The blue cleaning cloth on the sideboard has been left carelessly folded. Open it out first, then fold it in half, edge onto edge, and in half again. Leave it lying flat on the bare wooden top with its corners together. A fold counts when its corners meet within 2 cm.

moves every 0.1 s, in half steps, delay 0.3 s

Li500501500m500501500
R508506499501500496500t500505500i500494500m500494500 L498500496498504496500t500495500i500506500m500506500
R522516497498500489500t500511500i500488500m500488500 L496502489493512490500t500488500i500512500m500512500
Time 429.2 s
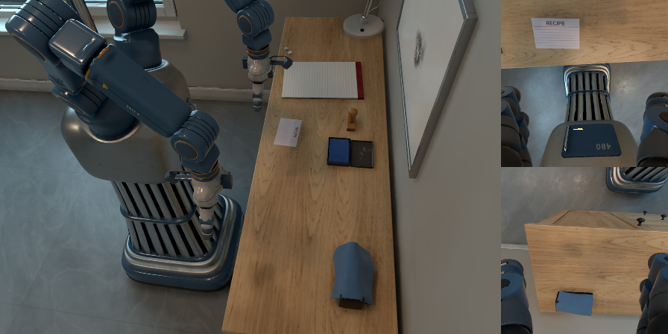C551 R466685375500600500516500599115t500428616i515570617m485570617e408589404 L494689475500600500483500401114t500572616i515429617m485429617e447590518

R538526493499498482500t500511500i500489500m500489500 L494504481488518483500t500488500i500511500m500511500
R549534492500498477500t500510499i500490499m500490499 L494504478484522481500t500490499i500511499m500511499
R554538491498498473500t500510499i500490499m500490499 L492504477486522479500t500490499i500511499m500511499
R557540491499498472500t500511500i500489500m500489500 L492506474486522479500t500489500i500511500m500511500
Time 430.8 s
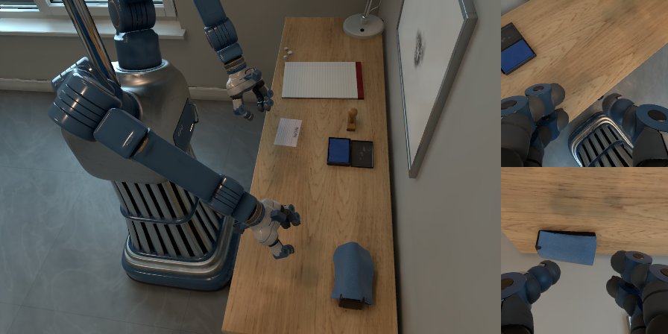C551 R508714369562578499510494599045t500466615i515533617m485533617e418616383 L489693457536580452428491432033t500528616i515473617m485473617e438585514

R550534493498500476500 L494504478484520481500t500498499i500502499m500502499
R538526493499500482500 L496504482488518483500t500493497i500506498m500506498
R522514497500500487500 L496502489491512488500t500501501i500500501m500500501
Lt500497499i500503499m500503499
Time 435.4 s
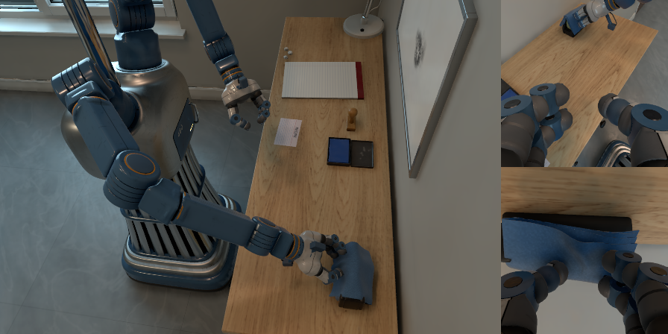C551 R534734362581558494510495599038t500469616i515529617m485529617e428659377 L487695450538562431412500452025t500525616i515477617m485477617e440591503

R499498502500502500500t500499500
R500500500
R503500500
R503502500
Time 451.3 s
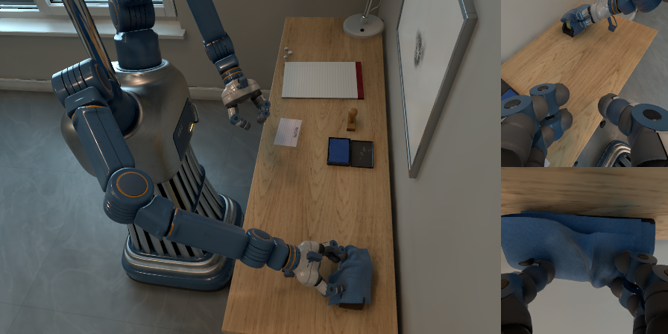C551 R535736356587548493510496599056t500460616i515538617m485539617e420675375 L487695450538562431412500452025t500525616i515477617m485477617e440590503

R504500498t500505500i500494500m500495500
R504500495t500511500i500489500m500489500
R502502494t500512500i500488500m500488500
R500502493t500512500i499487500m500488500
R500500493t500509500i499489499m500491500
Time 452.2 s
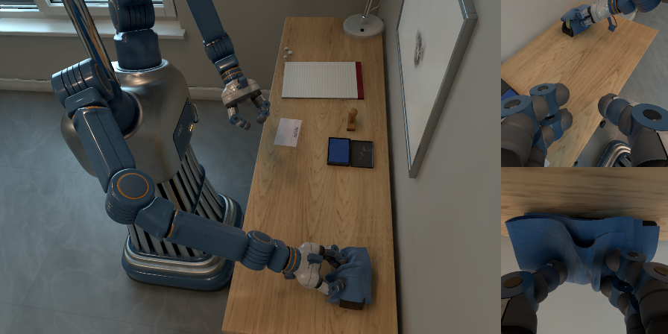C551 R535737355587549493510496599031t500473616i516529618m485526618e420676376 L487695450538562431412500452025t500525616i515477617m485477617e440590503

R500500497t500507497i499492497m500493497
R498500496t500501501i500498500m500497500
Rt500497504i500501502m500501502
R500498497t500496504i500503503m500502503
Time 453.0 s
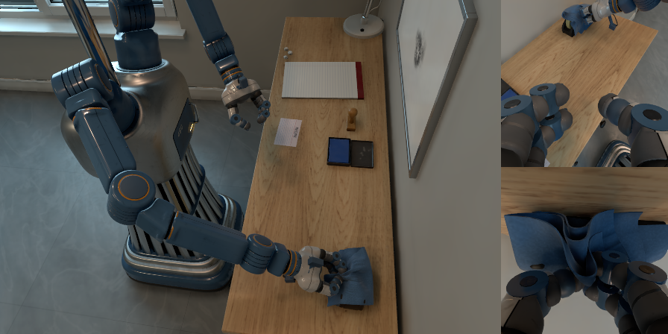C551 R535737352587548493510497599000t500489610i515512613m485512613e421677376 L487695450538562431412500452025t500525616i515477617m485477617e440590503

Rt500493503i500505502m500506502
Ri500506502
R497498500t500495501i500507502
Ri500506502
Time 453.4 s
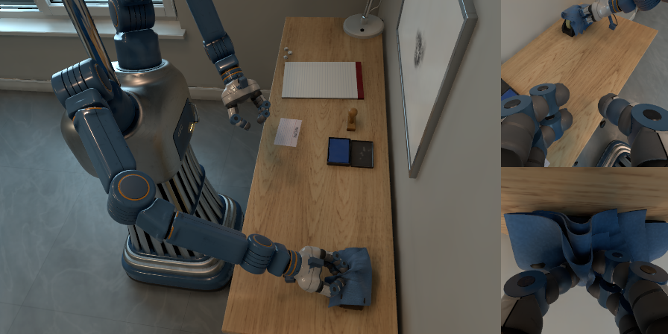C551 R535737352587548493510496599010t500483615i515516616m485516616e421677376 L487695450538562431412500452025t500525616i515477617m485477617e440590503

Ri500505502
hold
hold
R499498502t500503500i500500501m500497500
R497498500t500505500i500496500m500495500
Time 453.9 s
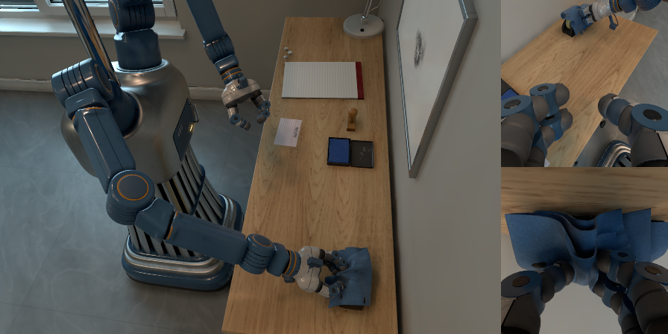C551 R535737352587548493510496599020t500478616i515521617m485520617e420677376 L487695450538562431412500452025t500525616i515477617m485477617e440590503

R497498500i500495500m500495500
R496496499t500505500i500494500m500494500
Rt500505500i500494500m500493503
R497498498t500505500i500493502m500493502
Rt500505500i500493502m500492500
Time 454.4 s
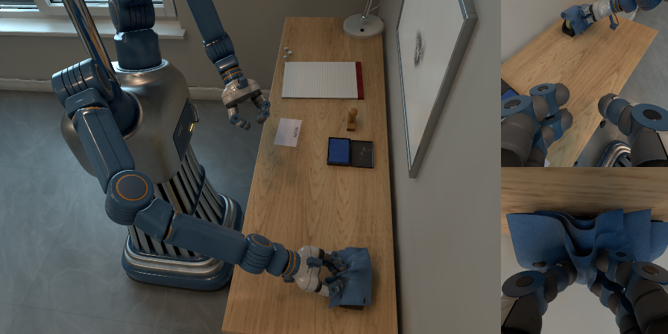C551 R534736352587548493510496599014t500482616i515519618m485517618e420676375 L487695450538562431412500452025t500525616i515477617m485477617e440590503

Rt500505500i500492500m500492497
Rt500505500
Rt500506500i500494498m500495498
Rt500506499m500497498
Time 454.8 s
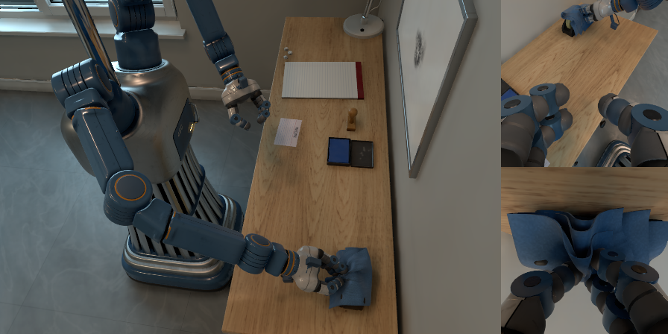C551 R534736352587548493510496599002t500488616i515513621m485511621e419676375 L487695450538562431412500452025t500525616i515477617m485477617e440590503

Rt500506499m500497499
Rm501499500
Rt500502499
Ri499500500
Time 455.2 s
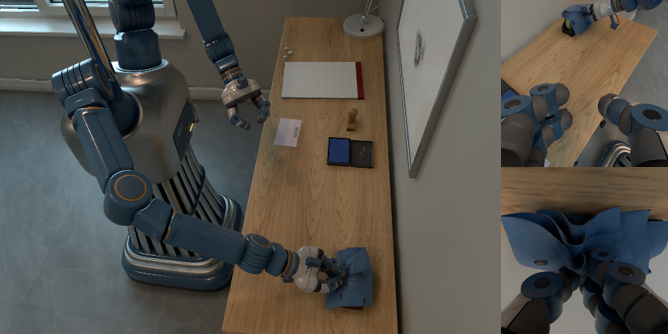C551 R534736352587548493510496599000t500491617i515509620m484506619e419676375 L487695450538562431412500452025t500525616i515477617m485477617e440590503

hold
Rm501497498
R497494500t500504498i499499500
R493486502500500503500t500509495i499495498m501494497
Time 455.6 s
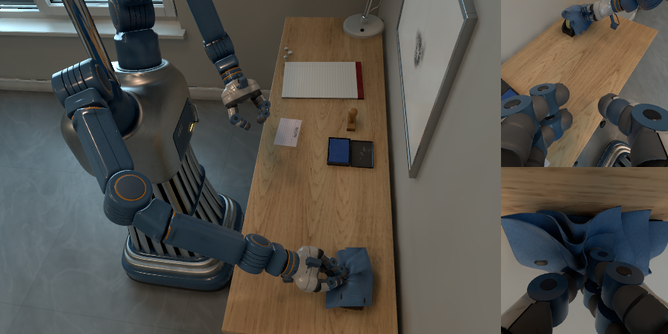C551 R534736352587548493510496599000t500492618i516509620m484506619e419676375 L487695450538562431412500452025t500525616i515477617m485477617e440590503

R488480503501502508500t500513492i499492496m501491495
R486476505501502508500t500514491i499490495m501490494
R488476503500502507500i499490495
R486478502500502507500
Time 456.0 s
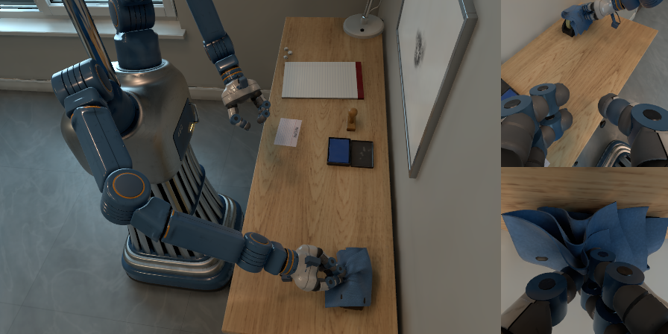C551 R532734352586551493511496599000t500494617i516509620m484503617e419670374 L487695450538562431412500452025t500525616i515477617m485477617e440590503

R487480500500502507500
hold
hold
hold
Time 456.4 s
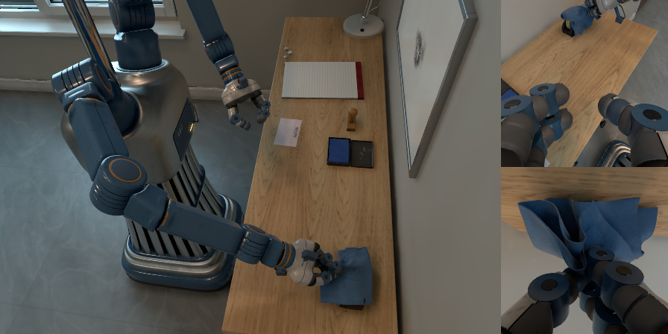C551 R529729353583555491513497599000t500495616i517508620m483501616e420658373 L487695450538562431412500452025t500525616i515477617m485477617e440590503

hold
hold
R499478504505502506500
R498456506508508513500
R498444509508510516500
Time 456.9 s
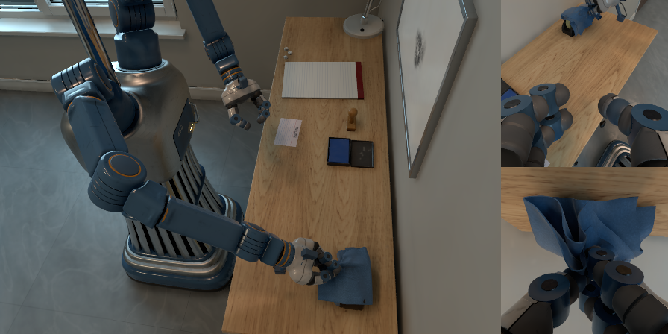C551 R529729353583556491513497599000t500496616i518508619m482501616e420658373 L487695450538562431412500452025t500525616i515477617m485477617e440590503

R498442509508510516500
R497442508511512516500
R498444506511512516500
R498448506509510514500
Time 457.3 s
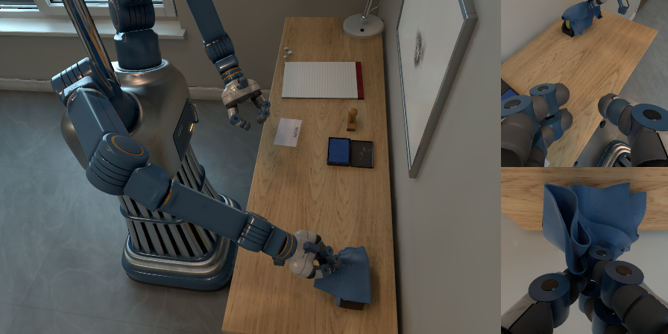C551 R529721354578562490517494598000t500496616i518508619m482500616e425644376 L487695450538562431412500452025t500525616i515477617m485477617e440590503

R498454506508508513500
R498472503504506508500
R499490502
hold
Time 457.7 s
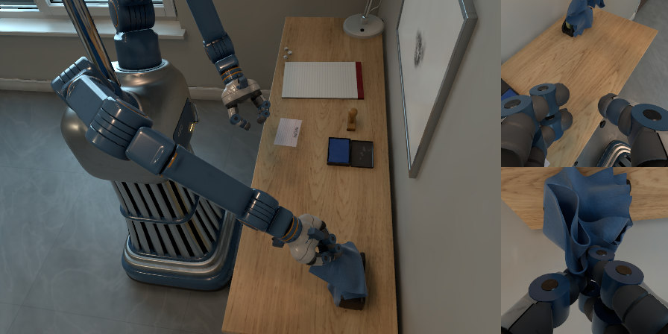C551 R529709355569571489526489596000t500496616i518508619m482500616e430629384 L487695450538562431412500452025t500525616i515477617m485477617e440590503

hold
hold
hold
hold
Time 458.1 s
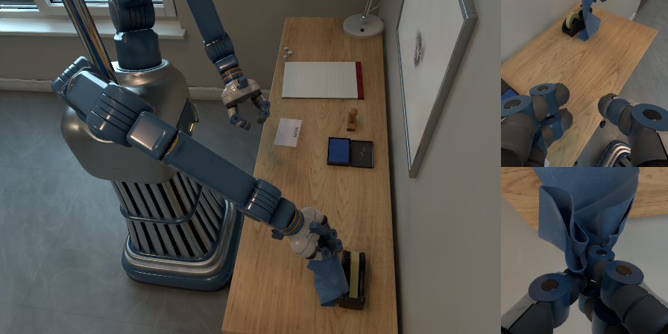C551 R528706356566574488529488595000t500496616i518508619m482500616e431625386 L487695450538562431412500452025t500525616i515477617m485477617e440590503

hold
hold
hold
hold
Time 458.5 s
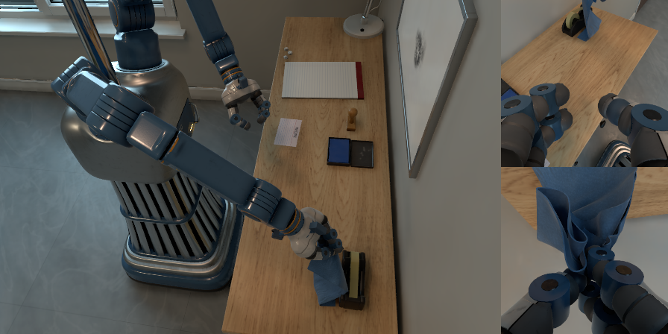C551 R528706356566574488529488595000t500496616i518508619m482500616e431625386 L487695450538562431412500452025t500525616i515477617m485477617e440590503

hold
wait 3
R494474505501498506500
R488448509501498508500
R485430514500498510500
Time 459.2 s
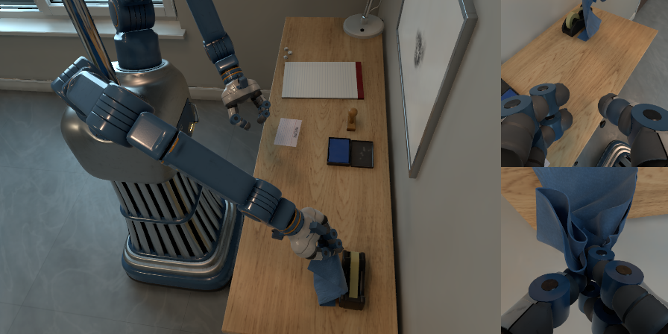C551 R528706356566574489529488595000t500496616i518508619m482500616e431625386 L487695450538562431412500452025t500525616i515477617m485477617e440590503

R481426516500498513500
R481422516500498513500
R480424517500498513500
R477428520502498511500
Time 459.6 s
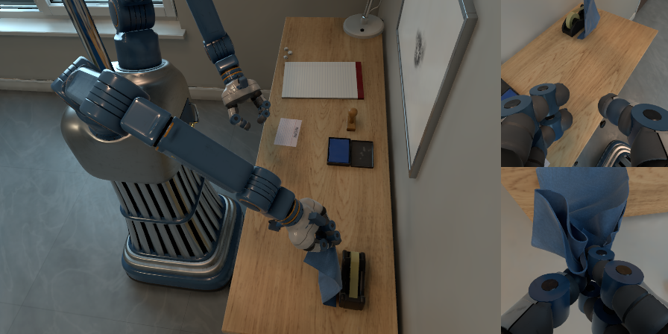C551 R526697358562577490529490595000t500496616i518508619m482500616e429618389 L487695450538562431412500452025t500525616i515477617m485477617e440590503

R476432522503496510500
R475438526504496508500
R476442529504496508500
R476442529504496508500
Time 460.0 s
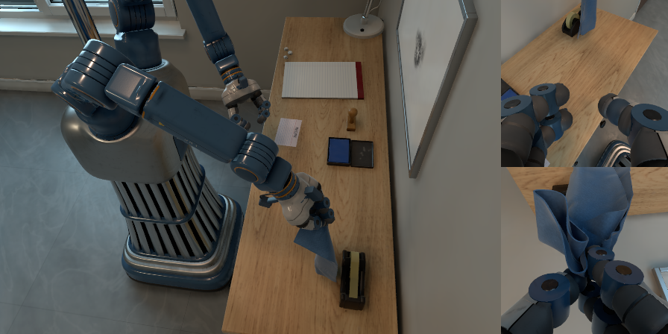C551 R521678362555583491528492596000t500496616i518508619m482500616e424604396 L487695450538562431412500452025t500525616i515477617m485477617e440590503

R474442531504496508500
R474442531506496509500
R474444531506496509500m503494496
R478450526505496506500
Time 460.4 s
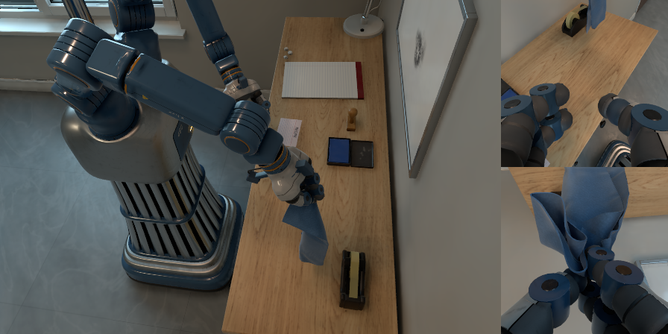C551 R517667367550586495526491596000t500496616i518507619m482500615e420599399 L487695450538562431412500452025t500525616i515477617m485477617e440590503

R480458523504496505500
R488476513
R496492505
hold
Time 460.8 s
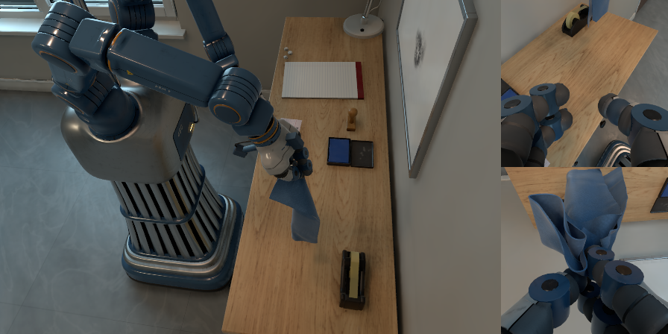C551 R511655374545589499524489597000t500496616i518507619m482500615e416593402 L487695450538562431412500452025t500525616i515477617m485477617e440590503

hold
hold
hold
hold
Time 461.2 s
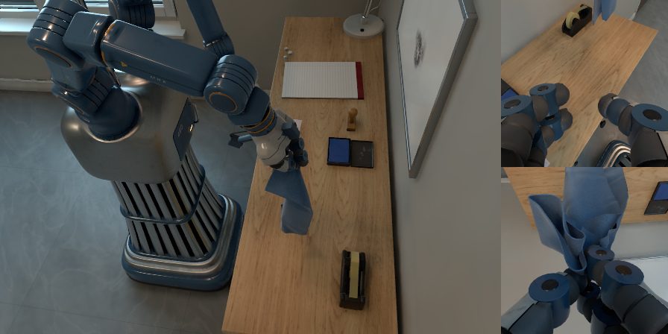C551 R510652376544590500523489597000t500496616i518507619m482499615e414592403 L487695450538562431412500452025t500525616i515477617m485477617e440590503

hold
hold
hold
hold
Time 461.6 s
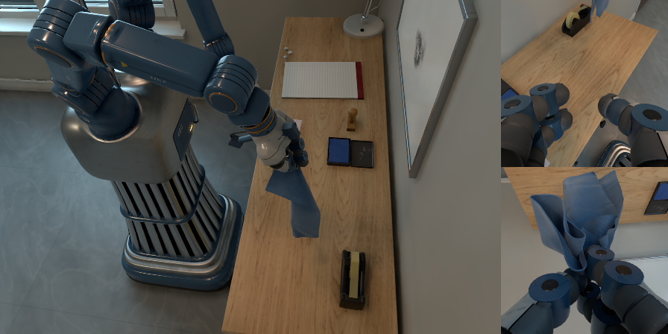C551 R510652376544590500523489597000t500496616i518507619m482499615e414592403 L487695450538562431412500452025t500525616i515477617m485477617e440590503

hold
hold
hold
hold
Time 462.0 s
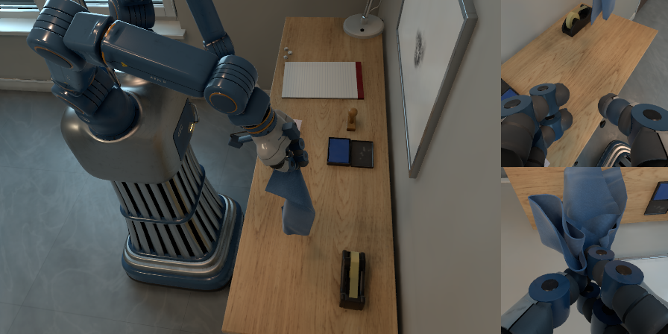C551 R510652375544590500523489597000t500496616i518507619m482499615e414592403 L487695450538562431412500452025t500525616i515477617m485477617e440590503

hold
hold
hold
hold
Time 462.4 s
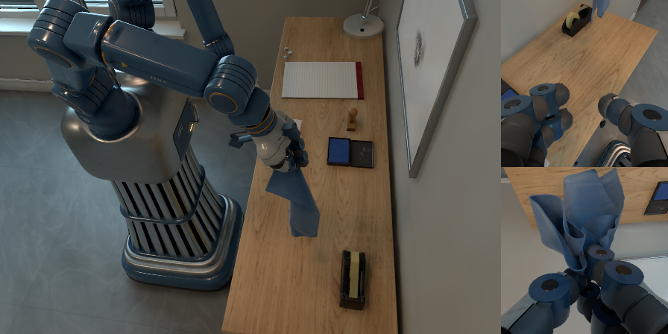C551 R510652375544590500523489597000t500496616i518507619m482499615e414592403 L487695450538562431412500452025t500525616i515477617m485477617e440590503

hold
hold
hold
hold
